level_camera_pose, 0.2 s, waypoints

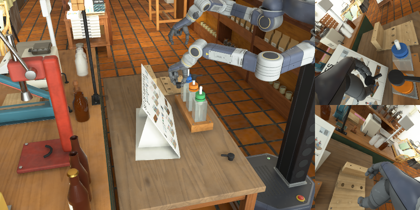R 110 566 1591, 0 100 0, -99 0 15, 59, tips 15 10 125, 24 84 125, 6 84 125, -10 40 66, -21 39 59. L 92 668 1299, 0 100 -1, 73 0 -68, 22, tips 15 -28 124, 23 -65 125, 6 -66 125, -10 -43 56, -22 -42 51. Base. Camera 861, -1 52 85, 100 2 0
R527641648500600500401500515059t500500500i500500500m500500500r500500500l500500500 L523667575500600499573500432022t500500500i500500500m500500500r500500500l500500500 B500500500

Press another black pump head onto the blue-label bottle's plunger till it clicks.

R527641648500600500401500515060m500501500l501500499 L527660588500600500558500419007t501486496i499507498m500506497r500501500l501500500
